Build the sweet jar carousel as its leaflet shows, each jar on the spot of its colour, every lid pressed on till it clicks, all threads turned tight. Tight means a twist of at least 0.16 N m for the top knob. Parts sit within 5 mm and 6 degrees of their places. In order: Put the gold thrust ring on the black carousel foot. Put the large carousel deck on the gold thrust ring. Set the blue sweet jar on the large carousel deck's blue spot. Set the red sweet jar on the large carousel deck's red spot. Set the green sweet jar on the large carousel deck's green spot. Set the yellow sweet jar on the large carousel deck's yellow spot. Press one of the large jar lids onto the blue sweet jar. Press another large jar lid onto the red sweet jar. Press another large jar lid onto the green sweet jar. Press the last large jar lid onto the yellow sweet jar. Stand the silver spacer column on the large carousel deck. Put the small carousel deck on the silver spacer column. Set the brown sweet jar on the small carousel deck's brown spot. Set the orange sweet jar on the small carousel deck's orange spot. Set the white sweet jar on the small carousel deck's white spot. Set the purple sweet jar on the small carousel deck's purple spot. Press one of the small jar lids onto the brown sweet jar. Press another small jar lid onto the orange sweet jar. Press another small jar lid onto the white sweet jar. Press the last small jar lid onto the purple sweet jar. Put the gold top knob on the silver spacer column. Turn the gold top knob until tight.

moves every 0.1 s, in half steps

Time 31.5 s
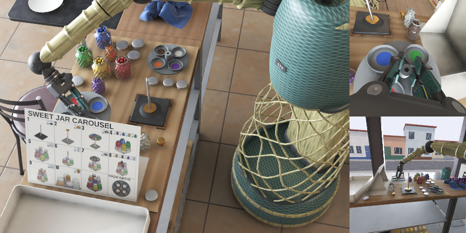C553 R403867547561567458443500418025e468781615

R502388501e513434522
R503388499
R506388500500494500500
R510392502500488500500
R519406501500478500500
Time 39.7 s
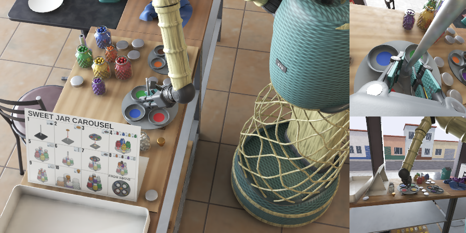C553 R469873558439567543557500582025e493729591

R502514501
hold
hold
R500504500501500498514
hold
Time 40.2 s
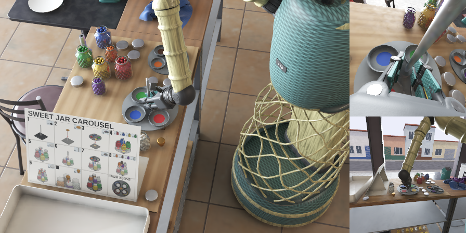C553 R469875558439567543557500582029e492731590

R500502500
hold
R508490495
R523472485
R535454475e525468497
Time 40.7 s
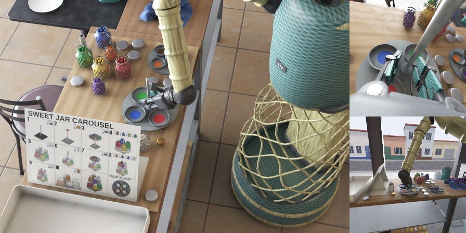C553 R471873557439567543557500582040e494729589

R544442470e530462499
R538430474e535452509
R526416482e539442526
R514404491e541436544
R505398498e543436555
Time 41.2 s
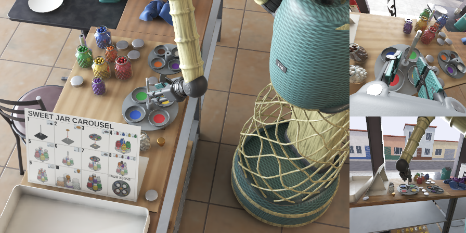C553 R479852551439567543557500582040e504715594

R496396505498500499500e543438568
R491398514e539446583
R478414534496502494503e525460604
R462442560494504489500e507482627
R448474579491504486503e491502636
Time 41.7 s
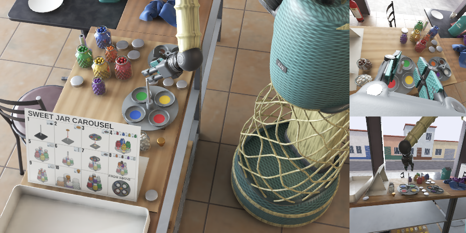C553 R475828558442571541558500582043e512703620

R446506586489504485500e482522632
R446522584489504485500e480534625
R448530585489502485500e481542621
R448528585489502485505e488544620
R446528586489504485500e492550615
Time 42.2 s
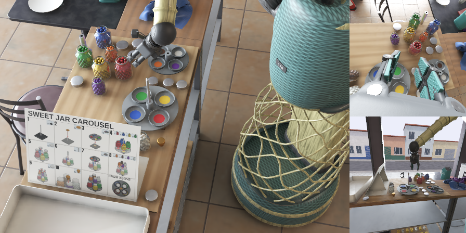C553 R460833581455583533560500580050e507712655

R446530584489504485500e496554612
R449530583489502485500e501556610
R448528585488502487504e506558603
R448528585488504487500e508562597
R446528584489504485500e510564592
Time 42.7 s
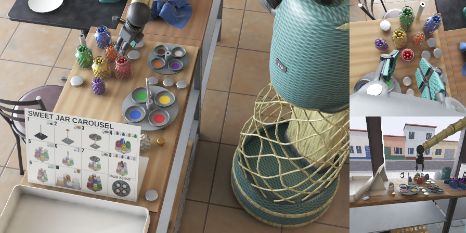C553 R446841604469592524563500578054e508728684

R446530584489502485503e511566583
R448530585490502488505e512566575
R448528585490504488500e512566569
R449528583489504485500e511566562
R447528582488504487500e510564553
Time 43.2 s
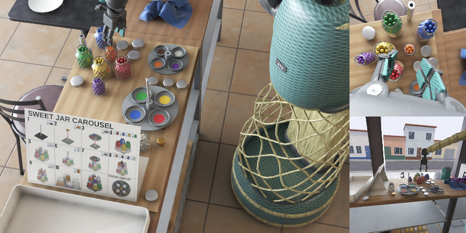C553 R431850628484598514565500576059e511746705

R446528584488504487505e508562546
R446528584488504487500e505560538
R450528579490502488500e502552529
R456524571492502488500e499544519
R466518555493502491500
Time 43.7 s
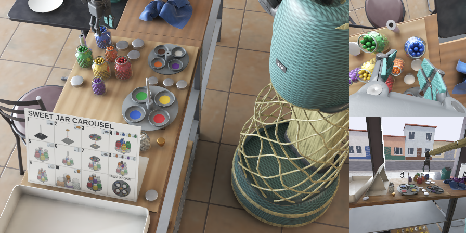C553 R417857650497600503567500575064e512762714

R477512538496502494500
R488504521496502499503
R495500507
R501498498500500500500
R502496494
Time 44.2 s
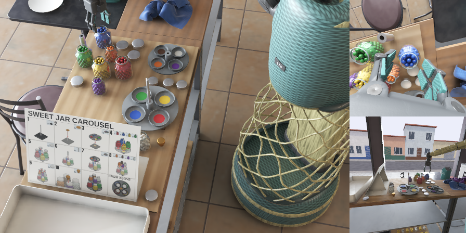C553 R413860656500600499568500574067e512764715

hold
hold
hold
hold
hold
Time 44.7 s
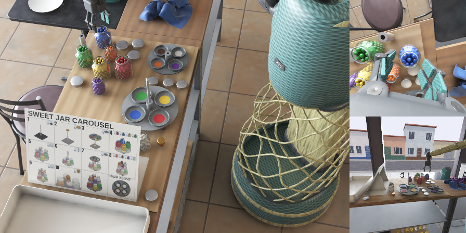C553 R413859656500600500568500574067e511763715

hold
hold
R499504502
hold
hold
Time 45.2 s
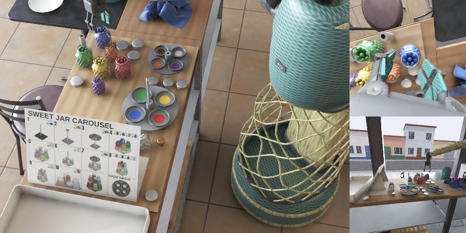C553 R413859655500600500567500574067e511764715

hold
R501522509
R504540512
R503542508
R504532501
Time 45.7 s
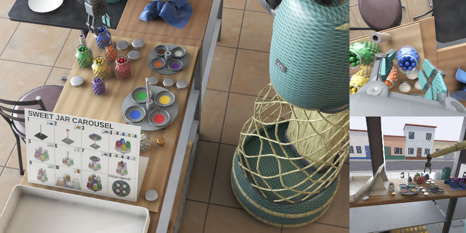C553 R413866657500600500568500574067e511767715

R503518497
hold
hold
hold
hold
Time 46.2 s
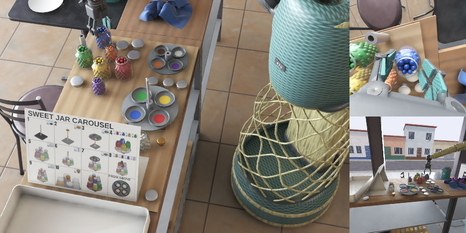C553 R414869658500600500568500574067e510767715

R503498497502500501467
Re499512504
hold
R503500499
R501496498
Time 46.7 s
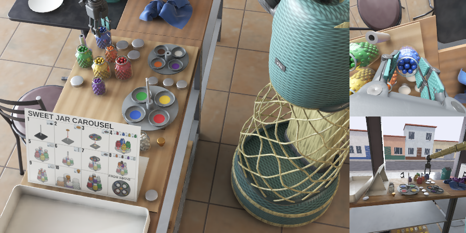C553 R414869657500600501568500574050e510767715

R501472498
R502444494
R508416484
R514404469500500500500e514476503
R521410446
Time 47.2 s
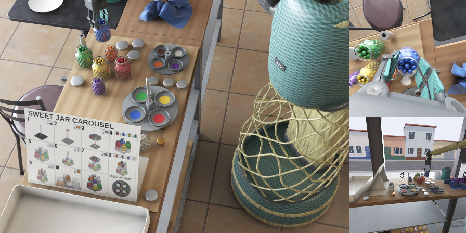C553 R415853655500600500567500574050e513762716

R529428425
R536448407
R539466397e484470468
R542480396
R541486398
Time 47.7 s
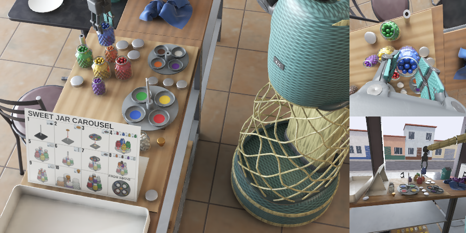C553 R423842632500600501568500574050e511749707

R539488397e478478462
R539492399e476482461
R535494404
R533494408
R532494412e478474446
